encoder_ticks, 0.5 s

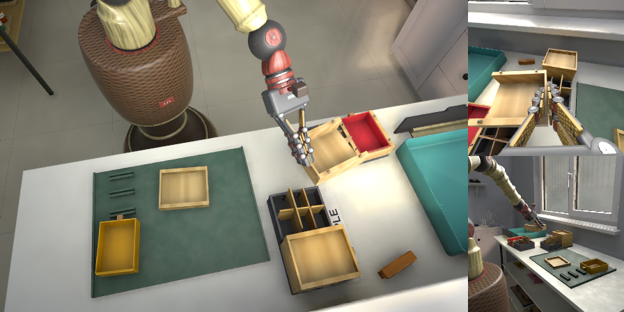R joints -19 -12 75 64 110 -19 86, 742 152 205, 75 -7 -65, -10 -100 0, 5. Torso joints 165. Camera 939 -174 853, -40 25 -88, 55 84 -1
1834,1907,2900,2776,3295,1829,3025,5,165

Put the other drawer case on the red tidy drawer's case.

1866,2142,2540,2970,3220,2148,2847,0,165
